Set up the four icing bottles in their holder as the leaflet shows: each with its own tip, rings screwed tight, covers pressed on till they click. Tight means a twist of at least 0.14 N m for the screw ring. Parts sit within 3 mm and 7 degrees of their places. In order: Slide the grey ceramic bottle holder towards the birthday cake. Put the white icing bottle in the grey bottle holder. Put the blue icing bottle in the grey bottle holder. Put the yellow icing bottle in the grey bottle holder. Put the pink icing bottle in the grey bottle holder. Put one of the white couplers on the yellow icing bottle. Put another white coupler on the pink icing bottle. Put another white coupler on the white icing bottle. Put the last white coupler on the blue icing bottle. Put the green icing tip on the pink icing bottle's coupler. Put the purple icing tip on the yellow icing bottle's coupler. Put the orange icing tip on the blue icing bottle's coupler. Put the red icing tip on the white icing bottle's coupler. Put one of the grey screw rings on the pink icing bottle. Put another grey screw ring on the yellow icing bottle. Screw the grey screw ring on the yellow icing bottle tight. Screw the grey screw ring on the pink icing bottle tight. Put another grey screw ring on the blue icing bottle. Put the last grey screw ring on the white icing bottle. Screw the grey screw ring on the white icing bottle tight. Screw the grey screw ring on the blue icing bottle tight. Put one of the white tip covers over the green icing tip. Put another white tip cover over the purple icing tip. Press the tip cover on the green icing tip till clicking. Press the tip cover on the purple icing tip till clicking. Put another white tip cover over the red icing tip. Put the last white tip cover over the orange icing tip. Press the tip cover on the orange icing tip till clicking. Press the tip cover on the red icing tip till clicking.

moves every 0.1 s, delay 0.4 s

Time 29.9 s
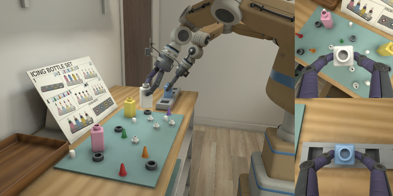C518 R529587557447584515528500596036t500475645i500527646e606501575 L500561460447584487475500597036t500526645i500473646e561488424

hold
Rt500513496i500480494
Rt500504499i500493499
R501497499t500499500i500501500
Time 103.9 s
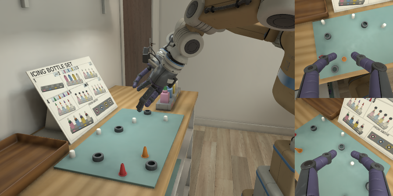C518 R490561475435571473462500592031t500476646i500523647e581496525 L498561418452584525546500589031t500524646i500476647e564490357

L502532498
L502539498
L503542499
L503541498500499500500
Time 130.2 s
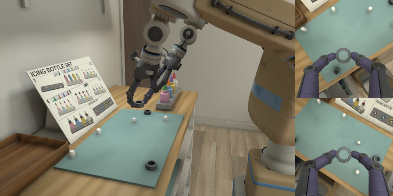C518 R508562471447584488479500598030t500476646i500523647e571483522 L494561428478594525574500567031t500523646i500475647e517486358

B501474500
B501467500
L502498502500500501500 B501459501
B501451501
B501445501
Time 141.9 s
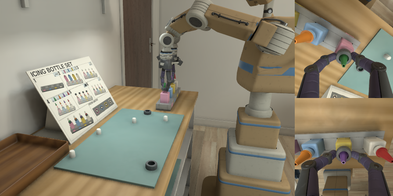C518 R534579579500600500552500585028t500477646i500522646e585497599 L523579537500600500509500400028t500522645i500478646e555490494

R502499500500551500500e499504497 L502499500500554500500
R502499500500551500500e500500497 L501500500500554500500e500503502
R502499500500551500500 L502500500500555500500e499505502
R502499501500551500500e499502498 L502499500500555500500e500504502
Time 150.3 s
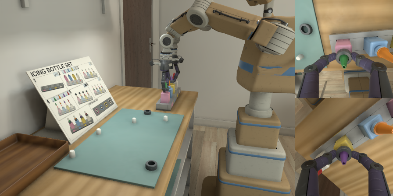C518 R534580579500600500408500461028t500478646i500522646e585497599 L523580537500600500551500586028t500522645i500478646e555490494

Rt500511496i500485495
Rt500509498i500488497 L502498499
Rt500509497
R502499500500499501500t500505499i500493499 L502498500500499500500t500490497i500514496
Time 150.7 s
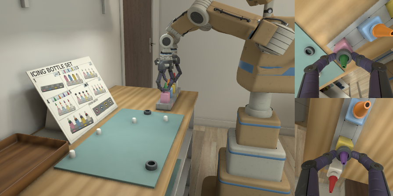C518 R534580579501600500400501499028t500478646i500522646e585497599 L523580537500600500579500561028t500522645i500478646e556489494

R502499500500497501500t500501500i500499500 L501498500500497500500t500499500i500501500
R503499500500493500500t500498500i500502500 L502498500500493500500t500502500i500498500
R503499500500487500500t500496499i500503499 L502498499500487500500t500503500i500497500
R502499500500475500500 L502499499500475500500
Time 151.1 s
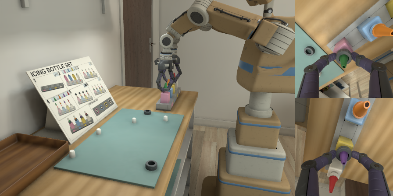C518 R534580579500600500400500498029t500477646i500523647e585497599 L523580537500600500579500562029t500522645i500477646e555489494

R502499501500460500500t500498500 L501499499500460500500
R502499500500450500500i500502500 L501499500500450500500
R502499500500447500500 L502499499500447500500
R502499500500448500500 L502499499500447500500t500501500
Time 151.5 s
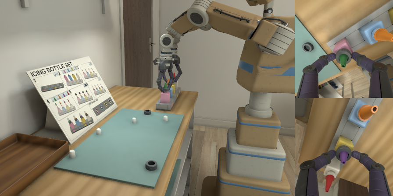C518 R534580579500600500403500475036t500473645i500525646e585496599 L523580537500600500563500578035t500526646i500474646e555490494

R502498500500447500500e500500498 L502499499500446500500i500499500
R502498500500446500500e499504499 L502499499499446500500t500501500e499507503
R502499500500447500500e499504499 L502499499499447500500t500501500e501503504
R502499500500448500500 L502499500500448500500e502501505
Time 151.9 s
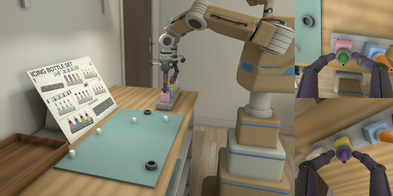C518 R534580580500600500448500415038t500472646i500527646e586492598 L523580537500600500491500600036t500526646i500474646e553494493

R502499500500446500500e499502498 L502499500500446501500t500501500e502501503
R502498500500446500500e498505499 L502498499500446501500e501501503
R502499500500446500500e498505499 L501498499500446500500e501502503
R502499500500447500500e499503498 L502499499500447500500e501503504
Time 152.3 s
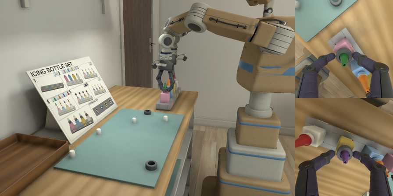C518 R534580580500600500535500406038t500472646i500527646e586492598 L523580537500600500416500554038t500528646i500473646e552496493

R502499500500446500500 L502499500500446500500e501502503
R502499500500446500500e500502498 L502499500500446500500e501502503
R502498500500446500500e499505499 L502499499500446500500e501501503
R502499500500447500500e499504499 L502499499500446500500e501502503
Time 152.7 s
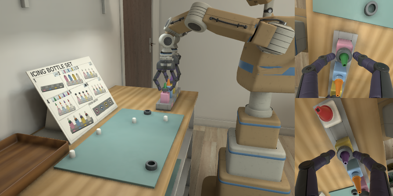C518 R534580580500600500587500451038t500472646i500527646e586493598 L523580537500600500401500487039t500528646i500473646e552495493

R502499500500448500500e499502498 L501498499500447500500e501502503
R502499500500446500500e499502498 L502499499500446500500e501502503
R501498500500448500500e499502498 L502499499500448500500e501502502
R502499500500447500500e499503498 L502499499500447500500
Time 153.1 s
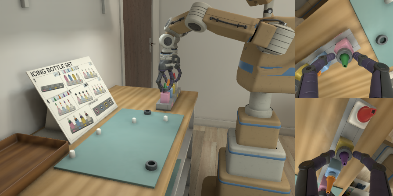C518 R535580579500600500592500539038t500472646i500527646e586492598 L523580537500600500451500413039t500528646i500473646e553495493

R502499500500446500500e499503499 L501499499500446500500e500503502
R502499500500447500500e499504499 L502499499500447500500e501500502
R502498500499448500500 L502498500500447500500e501501502
R502499500499459500500 L502498500500458500500
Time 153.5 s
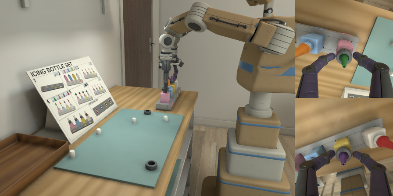C518 R535580579500600500535500594038t500472646i500527646e586492598 L523580537500600500529500404039t500528646i500473646e552496493

R501499500500480500500 L502498499500480500500
R502499500500495500500 L502499499
R502498500
hold
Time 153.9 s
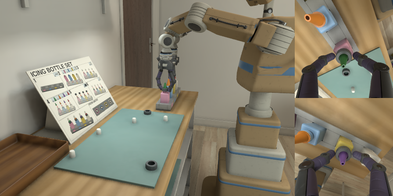C518 R535580579500600500473500596038t500472646i500527646e586491598 L523580537500600500580500440039t500528646i500473646e552496493

hold
R502499500500502500500t500504500i500496500 L502499499500502501500t500496500i500504500
R502499500500505500500 L501499499500504501500
R501499500500508500500t500505500i500496500 L501499499500507500500t500496500i500504500
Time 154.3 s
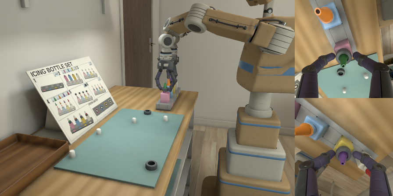C518 R535580579500600500469500595038t500472646i500527646e587491598 L523580537501600500582499443039t500528646i500473646e552496493

R501499500500513500500t500499500i500496500 L502498500500513500500t500496500i500504500
R502499500500529500500t500504499i500494499 L502499500500529500500t500497499i500505499
R502499501501545500500t500512496i500484495 L502499499500545500500t500490497i500515495
R502499501501551500500t500520493i500476490 L501499499500552500500t500483494i500525490e505490503
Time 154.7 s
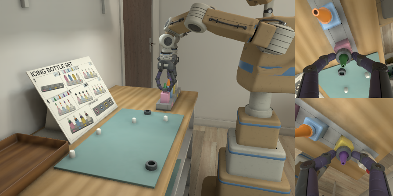C518 R534580579501600500478501597032t500475646i500524646e586491598 L523580537500600500577500436032t500525646i500476647e552496493

R502499500500553500500t500520493i500474489 L501499499500553500500t500481493i500527489
R503499500500554500500t500520493i500473489 L502498499500553500500t500480492i500527488
R503499500501554500500e498506498 L502498500500554500500e502499503
R502499500501553500500 L501498500500553500500e500503502
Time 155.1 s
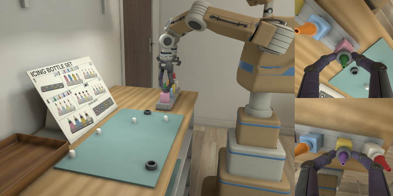C518 R534580579500600500533500594028t500477645i500522646e585495598 L523580537500600500531500405029t500523646i500478646e554493493

R502499500500554500500e499504497 L501499499500554500500t500481493
R502499500500554500500e500500498 L502499500500554500500e500503502
R503499501500553500500 L502498500500554500500
R502499500500553500500e499502498 L501499499500553500500e500503502
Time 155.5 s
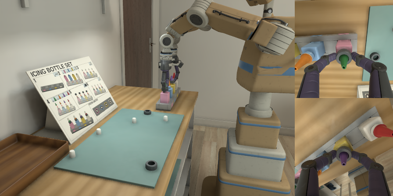C518 R534580579500600500591500541028t500478645i500522646e584498599 L523580537500600500452500412028t500522645i500478646e555490494

R502499500500555500500e500500497 L502499500500554500500e499505501
R502499500501554500500e500500496 L502499500500554500500
R502499501500553500500 L502499500500553500500e500503502
R502499501500554500500e499504497 L502499499500554500500
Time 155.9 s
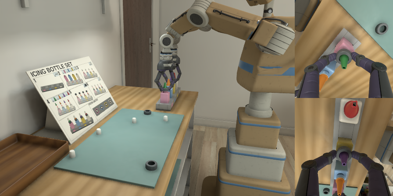C518 R534580579500600499588499452028t500478645i500522646e585497599 L523580537500600500401500485028t500522645i500478646e555490494

R502499501500554500500e500500497 L501499499500554500500e499504501
R502499500501553500500 L502499500500554500500
R502499500500554500500e499503497 L502499500500553500500e500503502
R503499500500553500500e500499499 L502499500500553500500e499505501
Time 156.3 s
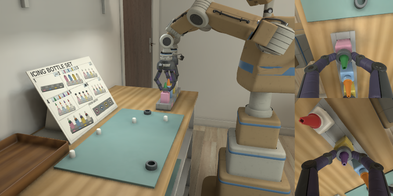C518 R534580579500600499535499406028t500478646i500522646e584498599 L523580537500600500415500553028t500523645i500478646e555490494

R503499501500554500500e500501498 L501499500500554500500e499504501
R502499501500554500500e499503498 L501499499500553500500e500503502
R502499501500553500500e500501498 L502499500500553500500
R502499500500554500500e500502497 L502499500500555500500e501500502
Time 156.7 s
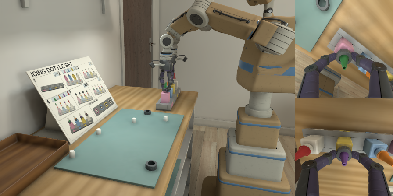C518 R534580579500600500447500415028t500478646i500522646e585497599 L523580537500600500491500600028t500523645i500478646e555490494

R503499500500550500500 L502498500501550500500
R502499500500532500500e499504498 L501499499501532500500
R502499500500511500500
L502498500500501500500
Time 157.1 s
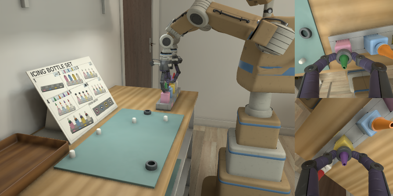C518 R534580579500600500405500469028t500478646i500522646e585497599 L523580537500600499557501582028t500522645i500478646e555490494

hold
Rt500514495i500478492 Lt500485495i500521493
R502499501500498501500t500505499i500492498 L502498499500498500500t500495498i500507498
R502499501500495501500t500499500i500501500 L502498499500495500500t500501500i500499500
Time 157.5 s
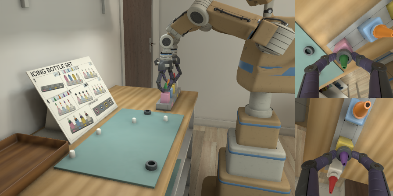C518 R534580579501600500400501498028t500478646i500522646e584498599 L523581537500600500578500563028t500523645i500478646e555489494

R503499501500489500500t500497500i500503500 L501499500500490500500t500503500i500497500
R503500500500482500500t500497500i500504500 L501499500500482500500t500503500i500497500
R502499499500468500500 L502499500500467500500
R502498500500454500500 L502499499500454500500
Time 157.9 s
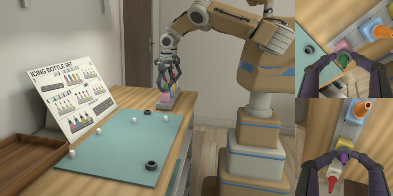C518 R534580580500600500400500492031t500476646i500524646e585497599 L523580537500600500574500567032t500524646i500476646e555489494

R502499500500448500500 L502499499500449500500
R502499500500447500500t500499500 L501499499500447500500
R502499500500447500500e501497497 L501499499500446500500
R502498500500447500500t500499500e500501499 L502499499500447500500
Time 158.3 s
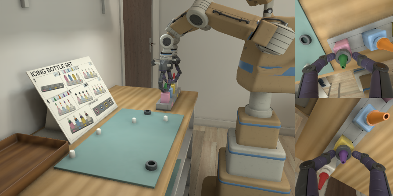C518 R534580579500600500413500450037t500474646i500527646e585495599 L523580537500600500538500592037t500527646i500474646e554491493

R502499500500447500500t500499500e499503499 L502499499499447500500t500501500i500499500e501504504
R502499500500446500500i500501500e499503498 L502499499499447500500
R502499500500448500500e499503498 L502498500500448500500e501502504
R502499500500448500500e499503498 L502499500500448500500e502500503
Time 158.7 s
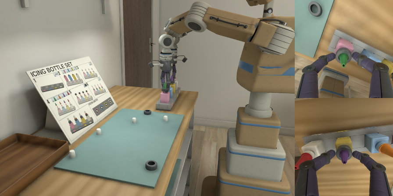C518 R534580579500600500476500403038t500473646i500527646e586493598 L523580537500600500460500592037t500527646i500474646e552496493

R502499500500447500500e499503498 L502498499500447500500e502500503
R502498500500447500500 L502498499500447500500e501501503
R502498500500446500500e500501499 L502499499500446500500
R502499500500447500500e498505499 L502499500500447500500e501503503
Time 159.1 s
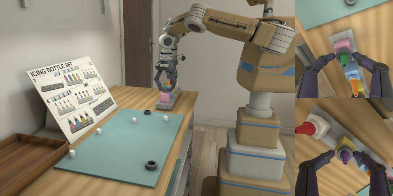C518 R534580579500600500553500415039t500472646i500528646e586493598 L523581537500600500406500535038t500528646i500473646e552496493

R502499500500448500500e498505498 L502499499500448500500e502500504
R502499500500447500500 L502498499500447500500e501501503
R502499500500446500500e500502498 L502499499500446500500e500503503
R502498500500447501500e499504499 L502499499500447500500e501502504
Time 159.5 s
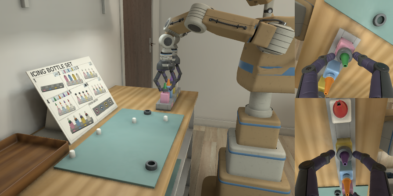C518 R534580579500600500598500480039t500472646i500528646e586493598 L523580537500600500410500456038t500528646i500473646e552496493

R502499500500448500500e499504499 L502499499500448500500e501501503
R502499501500447500500e499503498 L502499500500446500500e501501503
R502498500500448500500e499502498 L501498499500447500500e501502503
R502499500500448500500e499502498 L501499499500448500500e501503503
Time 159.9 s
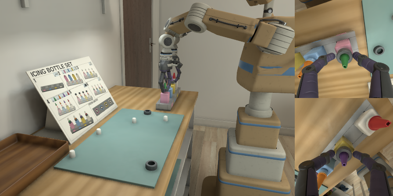C518 R534580579500600500583500556039t500472646i500528646e586493598 L523580537500600500468500405038t500528646i500473646e552496493

R502499500499446500500e499503498 L502499499500447500500e500503502
R502499500499451500500 L502499500500451500500e501502503
R502499500500469500500 L502498500500469500500
R502498500500489500500 L502498499500489500500
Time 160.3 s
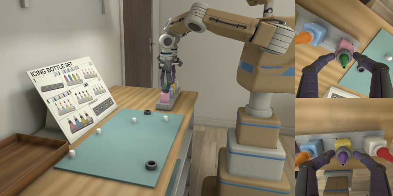C518 R535580579500600500507500600039t500472646i500528646e586492598 L523581537500600500555500416038t500528646i500473646e552496493

R501498500500498500500
hold
hold
R502499500500503500500t500505500i500495500 L502499500500502501500t500496500i500504500
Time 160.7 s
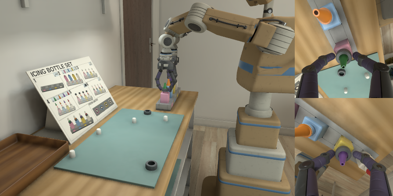C518 R535580579500600500469500595039t500472646i500528646e586491598 L523580537501600500582499443038t500528646i500473646e552496493

R502499500500505500500 L502499500500504501500
R502499500500507501500t500502500i500495500 L501498499500507500500t500496500i500504500
R502499500500513501500t500498500i500499500 L501499499500513500500t500499500i500499500
R502499501500530500500t500507498i500491497 L502499500500530500500t500494498i500510497
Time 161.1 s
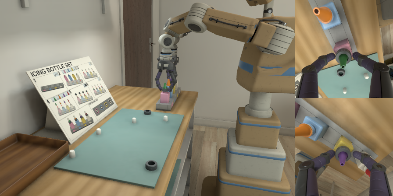C518 R534580579501600500471500596037t500473646i500527646e586492598 L523580537500600500581500442037t500527646i500474646e552496493

R502499501500546500500t500513496i500484494 L502499499500546500500t500486496i500521493
R502499500500552500500t500514496i500482494 L502499499500553500500t500481493i500528489e505489503
R502498500500554500500t500515495i500480493 L501498499500555500500
R502499500500553500500t500516494i500478491 L501498500500555500500t500480493i500527489e503497503
